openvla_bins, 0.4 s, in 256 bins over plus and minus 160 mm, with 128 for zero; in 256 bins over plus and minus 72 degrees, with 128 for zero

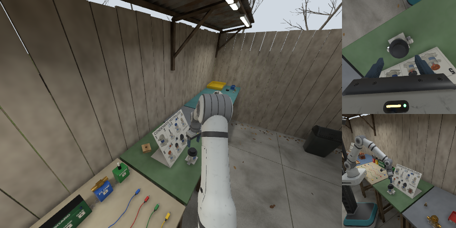R 163 211 868, 0 86 51, -82 30 -49, 80. Base. Camera 795, 0 -86 -51

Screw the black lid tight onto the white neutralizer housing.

128 124 126 128 128 128 185 128 128 128
